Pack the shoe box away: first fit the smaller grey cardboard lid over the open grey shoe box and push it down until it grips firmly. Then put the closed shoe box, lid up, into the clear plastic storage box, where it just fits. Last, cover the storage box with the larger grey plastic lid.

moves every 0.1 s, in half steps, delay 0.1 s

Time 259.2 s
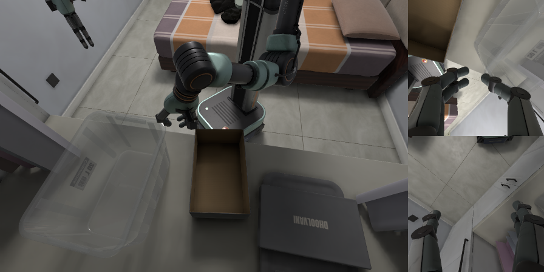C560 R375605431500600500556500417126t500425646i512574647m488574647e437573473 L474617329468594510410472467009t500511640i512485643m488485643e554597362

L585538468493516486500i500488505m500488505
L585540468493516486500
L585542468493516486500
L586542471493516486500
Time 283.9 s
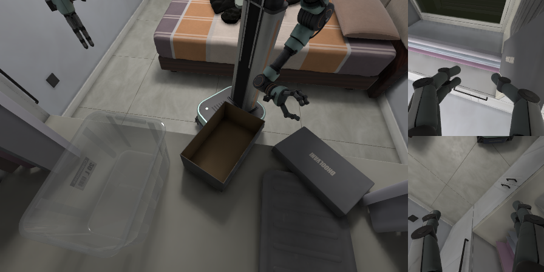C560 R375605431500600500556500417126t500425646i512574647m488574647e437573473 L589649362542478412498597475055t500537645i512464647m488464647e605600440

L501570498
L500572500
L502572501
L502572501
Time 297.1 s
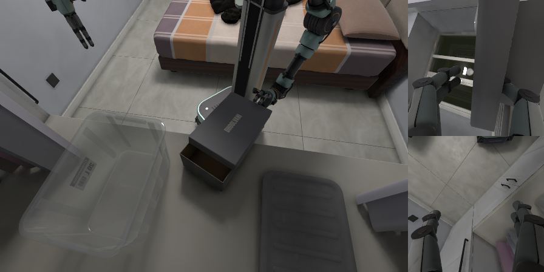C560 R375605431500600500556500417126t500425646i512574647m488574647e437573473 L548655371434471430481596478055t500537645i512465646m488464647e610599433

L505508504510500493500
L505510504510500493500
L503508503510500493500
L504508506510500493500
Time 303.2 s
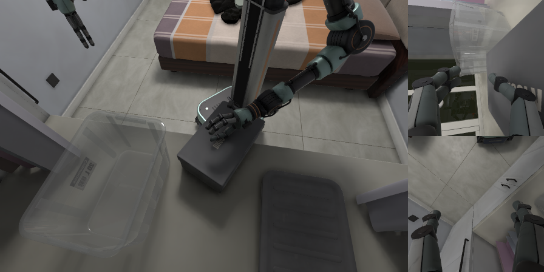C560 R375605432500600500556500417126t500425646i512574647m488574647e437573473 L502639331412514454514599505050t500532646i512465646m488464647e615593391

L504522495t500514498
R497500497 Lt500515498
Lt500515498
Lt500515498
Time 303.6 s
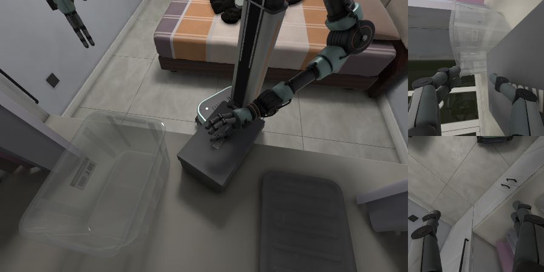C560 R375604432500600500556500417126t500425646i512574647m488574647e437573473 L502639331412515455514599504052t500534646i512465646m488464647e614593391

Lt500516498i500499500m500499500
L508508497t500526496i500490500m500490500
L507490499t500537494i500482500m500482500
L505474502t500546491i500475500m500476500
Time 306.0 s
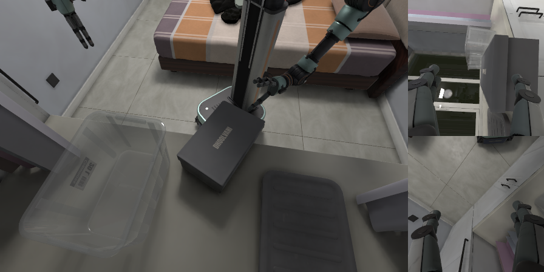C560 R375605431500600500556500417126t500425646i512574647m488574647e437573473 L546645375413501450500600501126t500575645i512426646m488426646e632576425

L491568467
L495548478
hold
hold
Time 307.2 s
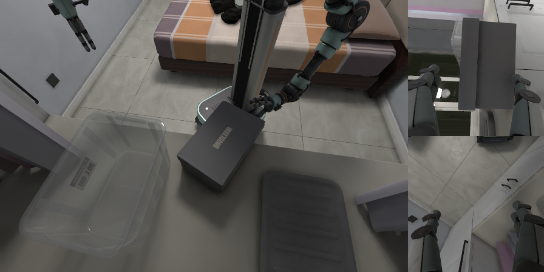C560 R375609431500600500556500417126t500425646i512574647m488574647e437577473 L545663368414502450501600501126t500575645i512426646m488426646e624592422

R502522501e498526499 L499522502e503524499
hold
hold
R501498503
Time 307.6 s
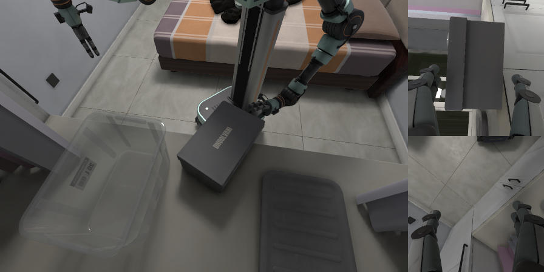C560 R375615431500600500556500417126t500425646i512574647m488574647e437583473 L545669368414502450501600501126t500575645i512426646m488426646e624598422

hold
hold
L488500492500502500500
L474498484
L470498480500502500500
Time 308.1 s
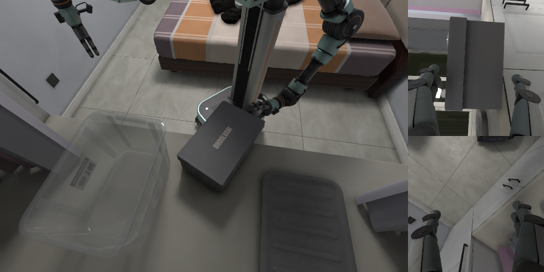C560 R375615431500600500556500417126t500425646i512574647m488574647e437583473 L544669368413502450501600501126t500575645i512426646m488426646e624598422

L474498484
L477498487
L478498490
L487500494
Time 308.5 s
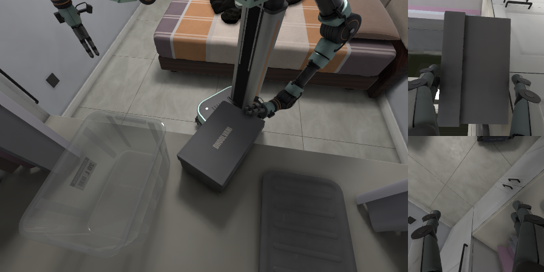C560 R375615431500600500556500417126t500425646i512574647m488574647e437583473 L538669364413502451501600501126t500575645i512426646m488426646e622601420

L495500498
hold
Lm500501501
Lt500495500i500505500m500502501
Lt500488500i500513500
Lt500488500m500502501
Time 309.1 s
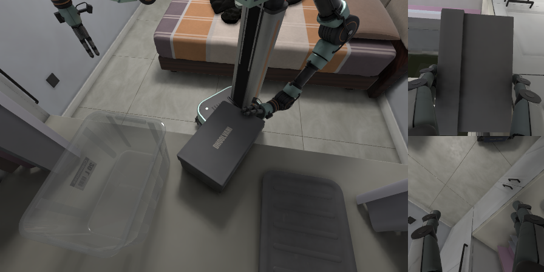C560 R375615431500600500556500417126t500425646i512574647m488574647e437583473 L536669363413502451501600501126t500574645i512427646m488424646e621601420

Lt500497502i500500501m500506502
Lt500493504i500505504m500513504
Lt500483506i500514506m500519506
Lt500480504i500517504m500518505
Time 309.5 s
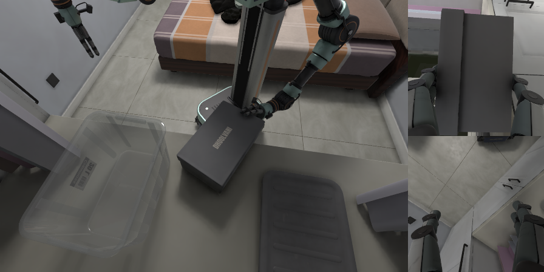C560 R375615431500600500556500417126t500425646i512574647m488574647e437583473 L536669363413502451501600501120t500567647i512432647m488427647e621601420

Lt500478503i500518503m500517504
hold
hold
hold
hold
Li500518503
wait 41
L498498499
hold
hold
Li500517503
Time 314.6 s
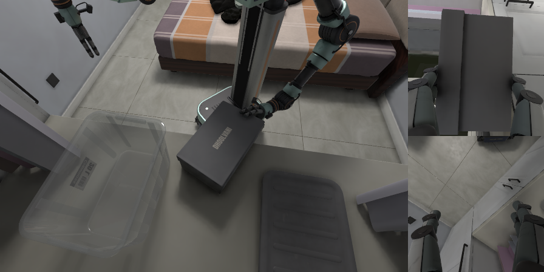C560 R375615431500600500556500417126t500425646i512574647m488574647e437583473 L536669363413502451502600501116t500566647i512434648m488431647e621601420

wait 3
L500496500
L500478500
L499456502
L501442503
L502440501498500504500
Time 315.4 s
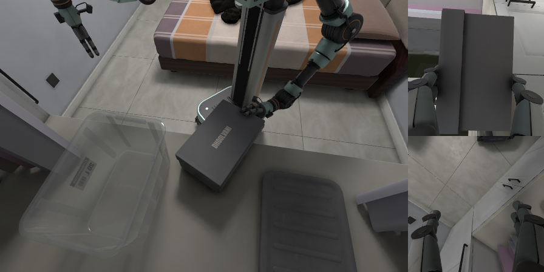C560 R375615431500600500556500417126t500425646i512574647m488574647e437583473 L536665363413502451502600501116t500567647i512435648m488432648e624599419

L504428486492498514500
L503416470486496526500
L497408459483494532500m500513503
L487406457486494535500
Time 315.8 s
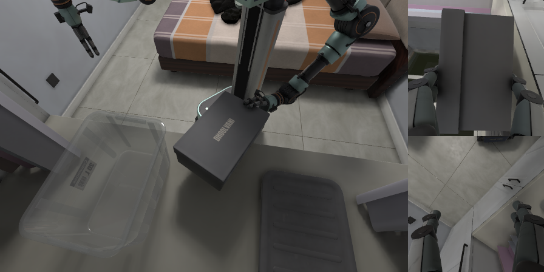C560 R375615431500600500556500417126t500425646i512574647m488574647e437583473 L536651360414493450494600497116t500567647i512435648m488432648e629592414

L468410463491498533500
L449414468495502531500
L430426475500508524500
L418438478502510519500
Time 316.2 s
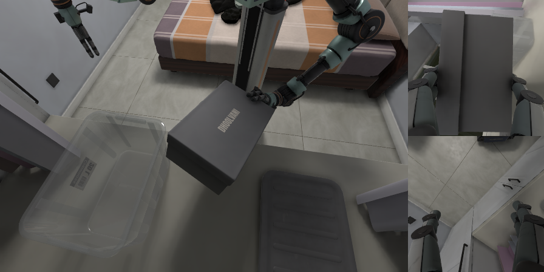C560 R375615431500600500556500417126t500425646i512574647m488574647e437583473 L530632352418472450472596491115t500567647i512435648m488433647e628592406

L410446485505514513500
L408452491506514507500
L404452493506514505500
L404452493505512502500
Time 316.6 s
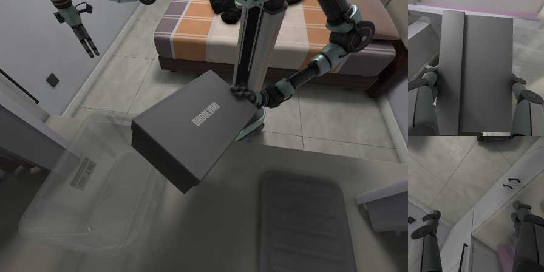C560 R375615431500600500556500417126t500425646i512574647m488574647e437583473 L512621348417466456462593498115t500567647i512435648m488433647e622599401

L406456494505512498500
L402454493504512495500
L404452489502508495500
L407452486502506492500
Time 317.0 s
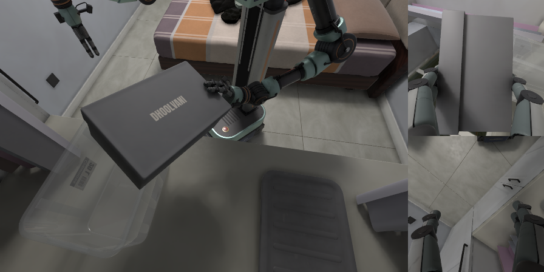C560 R375615431500600500556500417126t500425646i512574647m488574647e437583473 L492612346414468461463593506115t500567647i512435648m488433647e612608399

L409452483502504490500
L411446479503502488500
L410442472505496489500
L409438467506492487500
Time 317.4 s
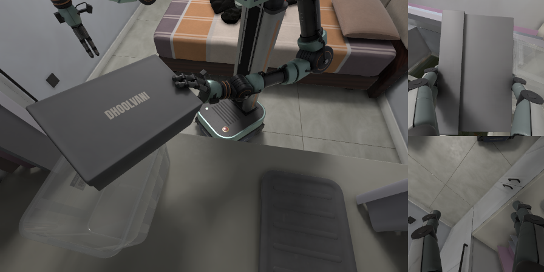C560 R375615431500600500556500417126t500425646i512574647m488574647e437583473 L472602343411475463469595509115t500567647i512435648m488433647e597617397

L413434460507490484500
L421434457510488483500
L430434455512484483500
L432434456515480483500
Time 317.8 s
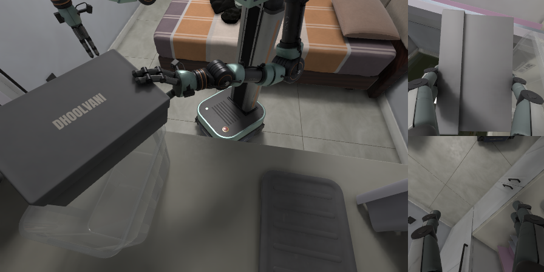C560 R374615431500600500556500417126t500425646i512574647m488574647e437583473 L454590334411487456479597513115t500567647i512435648m488433647e573624394

L438434458517480482500
L444440463520480481500
L452442469523480480500
L458444476523480478500
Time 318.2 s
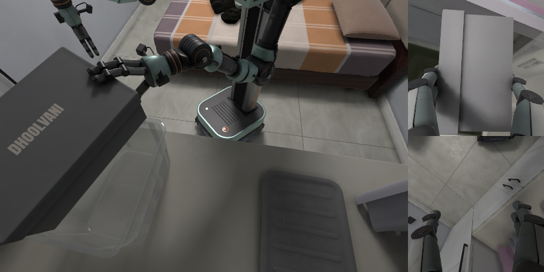C560 R374615431500600500556500417126t500425646i512574647m488574647e437583473 L440578325417505444490597523115t500567647i512435648m488433647e544621391

L466450487523482478500
L471452496525482479500
L478460505525482479500
L483462512523482478500
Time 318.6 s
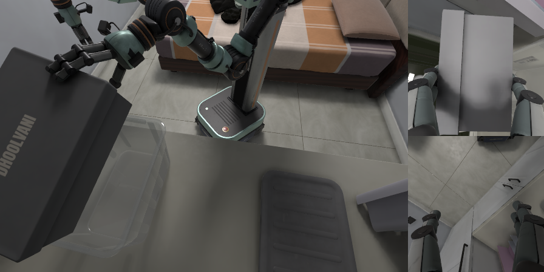C560 R374615431500600500556500417126t500425646i512574647m488574647e437584473 L432569321428529437502592540115t500567647i512435648m488433647e519610389

L490464517522484475500
L496466522522484477500
L501478516513490486500i500516503
hold
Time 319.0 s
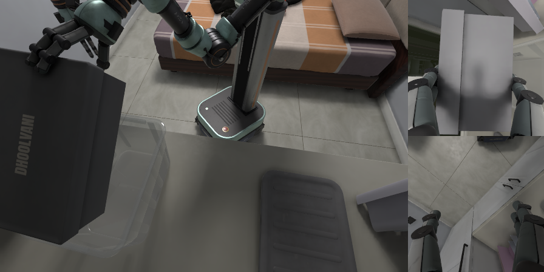C560 R374615431500600500556500417126t500425646i512574647m488574647e437584473 L430562324443551436511582556115t500567647i512435648m488433647e503595390

hold
hold
hold
hold
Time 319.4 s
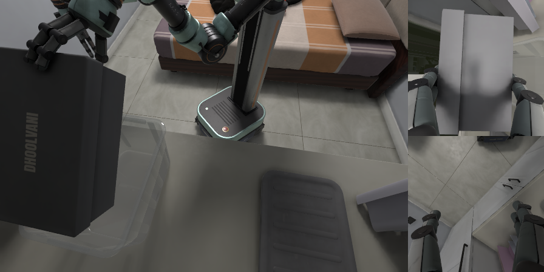C560 R375615431500600500556500417126t500425646i512574647m488574647e437584473 L430561325445554436512581558115t500567647i512435648m488433647e501593390

L501494503
L504494502
L504496502
hold
hold
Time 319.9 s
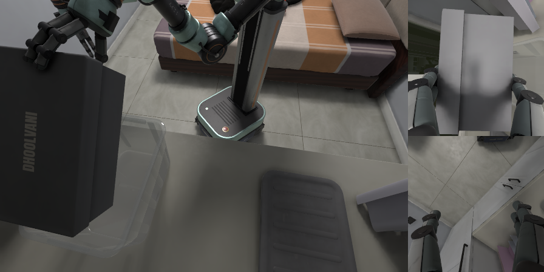C560 R374615431500600500556500417126t500425646i512574647m488574647e437584473 L430561325445554436512581558115t500567647i512435648m488433647e501593390

hold
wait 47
L502528490510500498500
L502558477520500494500
L502576466526500492500
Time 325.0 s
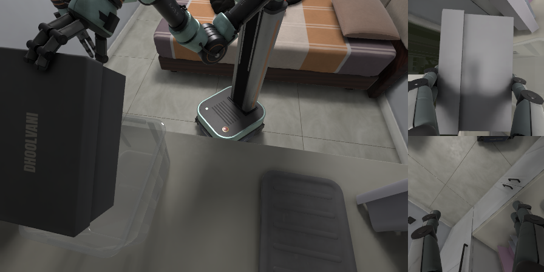C560 R374615431500600500556500417126t500425646i512574647m488574647e437584473 L430563325445556438513579560115t500567647i512435648m488433647e502593389

L501572465525500494500
L498570462525500494500
L495564458527502495500
L493558453527502495500
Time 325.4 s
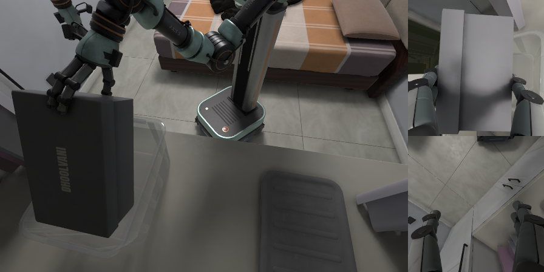C560 R374615431500600500556500417126t500425646i512574647m488574647e437584473 L429579317449569449517566573115t500567647i512435648m488433647e507593379

L492554450526500496500
L493550453521500497500
L493546457519500498500
L492542459517500497500
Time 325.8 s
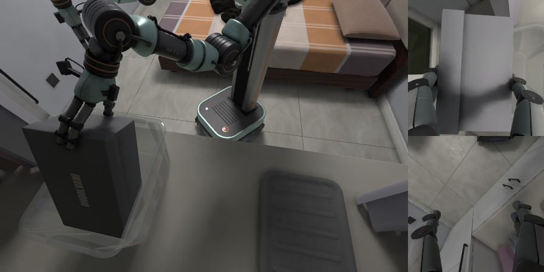C560 R374615431500600500556500417126t500425646i512574647m488574647e437584473 L427592307452580464519550584115t500567647i512435648m488433647e510587369

L493536462514500498500
L495530467512500499500
L497526472510500498500
L497518479507500499500
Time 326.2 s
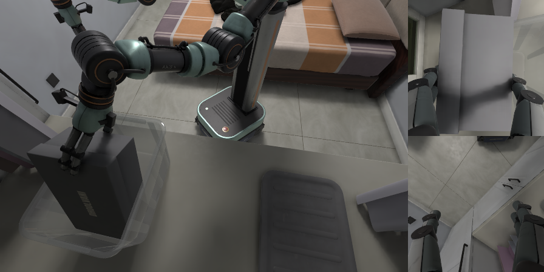C560 R374615431500600500556500417126t500425646i512574647m488574647e437584473 L425601299454585473520539590115t500567647i512435648m488433647e510579363

L497510483504500500500
L500508487
L502508492500500500500
L503508497500500500500
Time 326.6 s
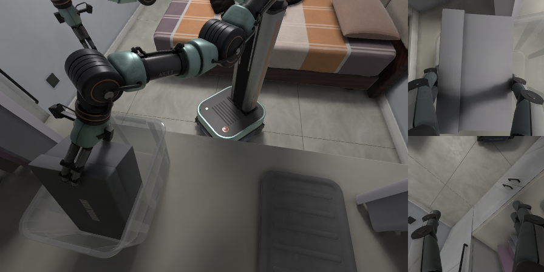C560 R375615431500600500556500417126t500425646i512574647m488574647e437584473 L424605295455586477521535591115t500567647i512435648m488433647e509573361

L502508501
hold
L501500503
hold
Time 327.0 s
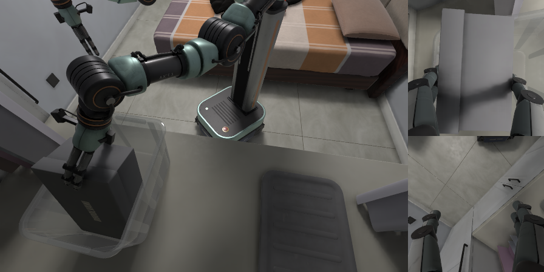C560 R375615431500600500556500417126t500425646i512574647m488574647e437584473 L424607295455586478521534592115t500567647i512435648m488433647e509572360

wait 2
Lt500481503i500513502m500510503
L504496502t500492502i500505501m500504501
Lt500501500i500499500m500499500
L504494502t500502500i500498500m500498500
Lt500502501i500497501m500497501
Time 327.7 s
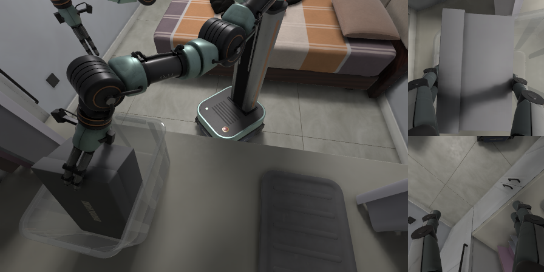C560 R374615431500600500556500417126t500425646i512574647m488574647e437584473 L424606294455586478521534592119t500569646i512434648m488431647e509573360

L505494504t500503501i500497501
Lm500499501
hold
hold
Lt500499500m500502500
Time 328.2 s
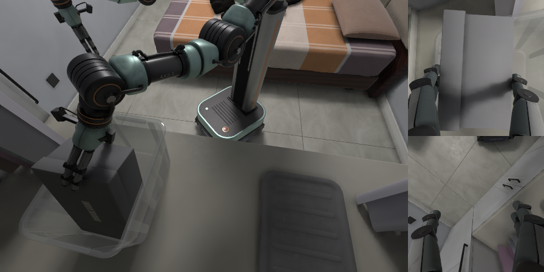C560 R375615431500600500556500417126t500425646i512574647m488574647e437584473 L425606295455586477521535591126t500573647i512430649m488428648e509573360

hold
L503498503
L502498505t500499500
hold
L503498503
Lm500500501
hold
L506490505
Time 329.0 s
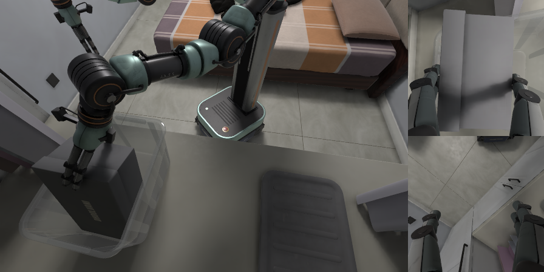C560 R375615431500600500556500417126t500425646i512574647m488574647e437584473 L425606295455586477521535591125t500572647i512430649m488428647e509574361

L508486506
L508488506m500502500
Lt500501500m500500499
Lt500502500i500498499m500498499
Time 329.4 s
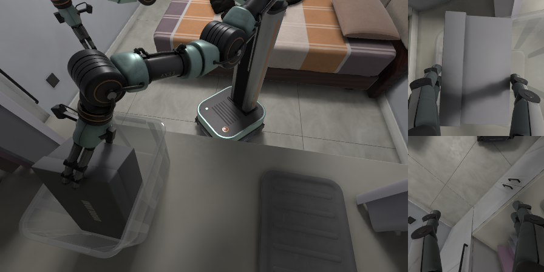C560 R375615431500600500556500417126t500425646i512574647m488574647e437584473 L426604295455586477521535591125t500572647i512430649m488429648e510575361

Lt500502499i500497498m500497499
L504496502t500502499
L507484503
L515472507i500498499
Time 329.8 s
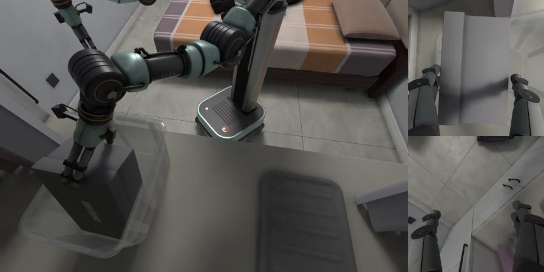C560 R375615431500600500556500417126t500425646i512574647m488574647e437584473 L426604295455586477521535591126t500574646i512428647m488427647e510575361

L518466508
L518468508i500499500
L513476506
Lm500499499
